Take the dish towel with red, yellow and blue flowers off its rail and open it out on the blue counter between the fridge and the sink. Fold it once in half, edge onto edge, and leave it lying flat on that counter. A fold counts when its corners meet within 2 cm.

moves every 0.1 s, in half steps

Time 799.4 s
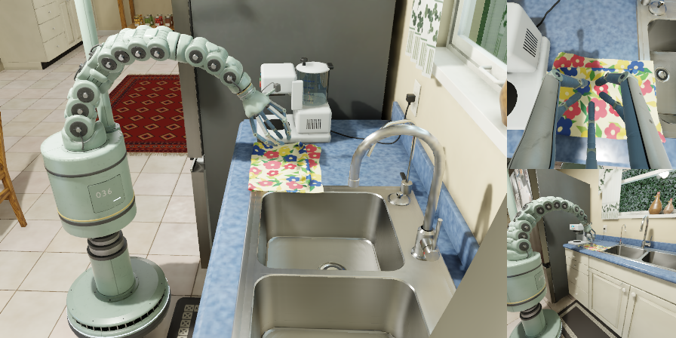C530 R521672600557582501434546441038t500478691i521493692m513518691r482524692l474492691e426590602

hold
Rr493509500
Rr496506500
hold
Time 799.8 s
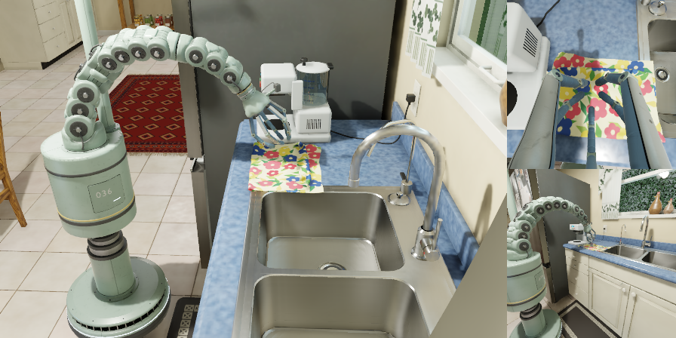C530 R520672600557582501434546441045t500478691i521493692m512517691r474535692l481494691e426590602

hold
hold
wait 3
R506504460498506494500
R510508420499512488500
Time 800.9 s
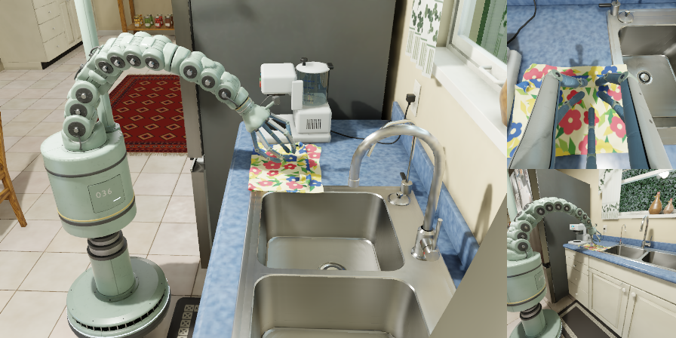C530 R525675578567574493434554448047t500478691i521493692m512517691r473537692l481494691e425595591

R535542442499510484500e513564481
R540552458497508486500
R529540475
hold
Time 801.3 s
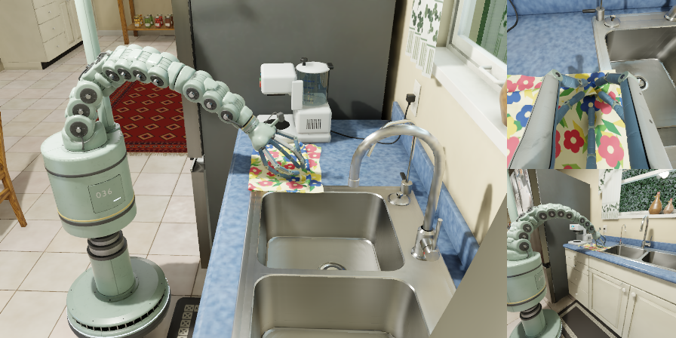C530 R532683568573568489437560451047t500478691i521493692m512517691r473537692l481494691e429607589

R500502498498502498500
hold
hold
hold
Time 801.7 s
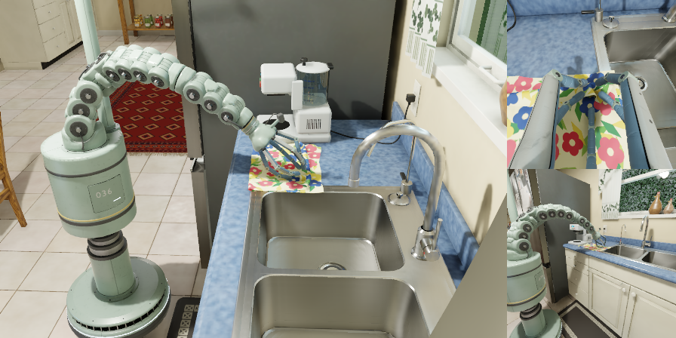C530 R532684568573567488437560451047t500478691i521493692m512517691r473537692l481494691e429607589

hold
R534502496500500498500
R566498491500500496500
R577484488498502494500
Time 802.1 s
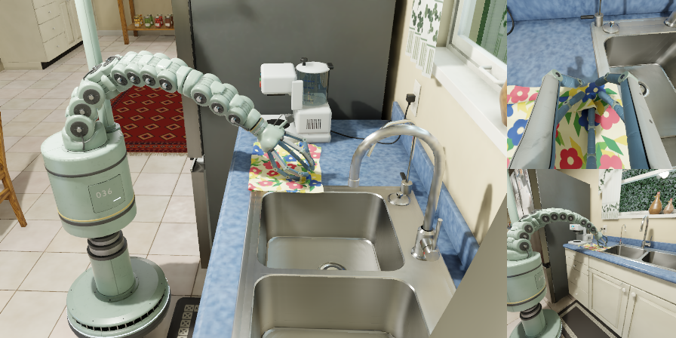C530 R541683567574566488437561451047t500478691i521493692m512517691r473537692l481494691e434612592

R563466479498504492500
R537472484498502492500
hold
hold
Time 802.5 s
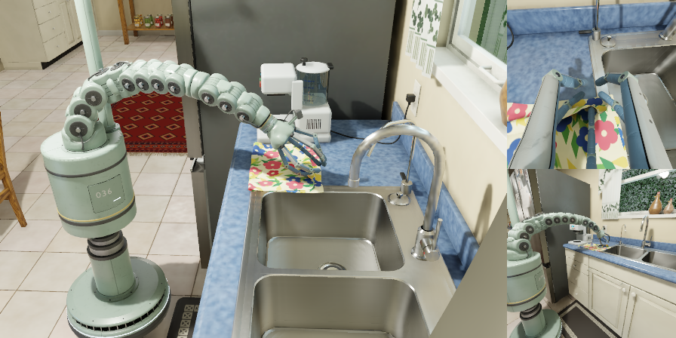C530 R547678564576563486439563451047t500478691i521493692m512517691r473537692l481494691e440617594

hold
hold
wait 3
R500500500
R512508499
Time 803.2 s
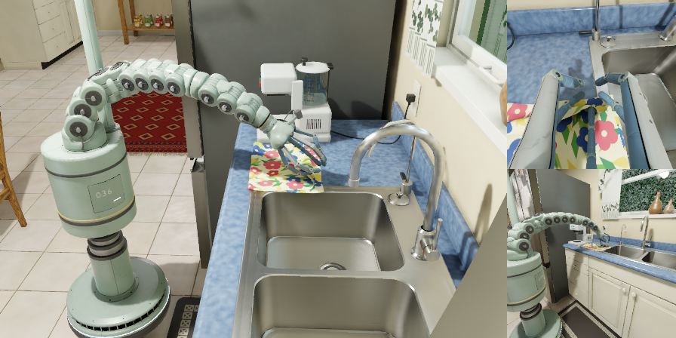C530 R547678564577563486440563451047t500478691i521493692m512517691r473537692l481494691e440616594

R532524494500498498500
R538530494
R522518499
hold
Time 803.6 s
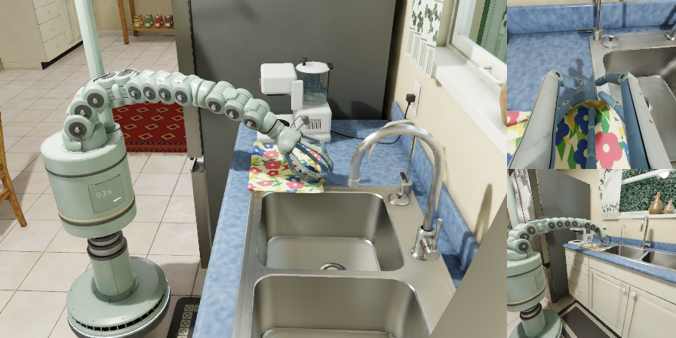C530 R553683563577563487440563451047t500478691i521493692m512517691r473537692l481494691e445625594

R500498500500498498500
hold
hold
hold
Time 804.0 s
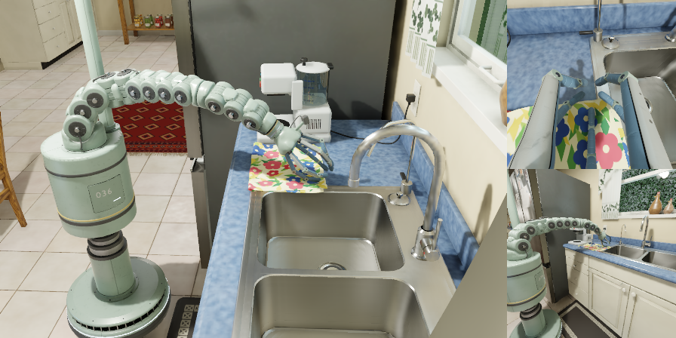C530 R553683563578562488441564450047t500478691i521493692m512517691r473537692l481494691e445625593

hold
hold
hold
hold
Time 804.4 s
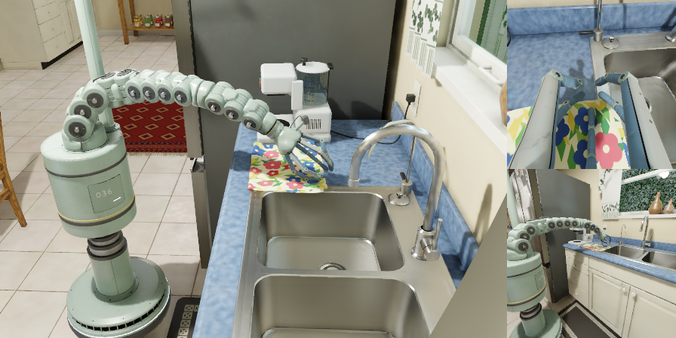C530 R553683563577562488441564450047t500478691i521493692m512517691r473537692l481494691e445625593

hold
R498496504
R485472515500498504500
R471446531502496508500
R462440544501494512500
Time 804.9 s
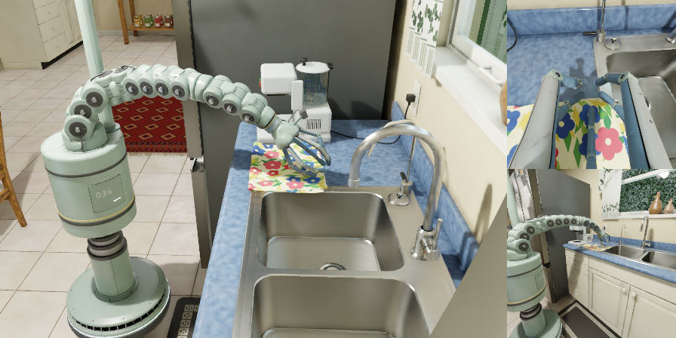C530 R550677567576564489440562449047t500478691i521493692m512517691r473537692l481494691e442618595

R458454552501492516500
R457464562501490516500
R454470574501488516500
R452480584501488518500
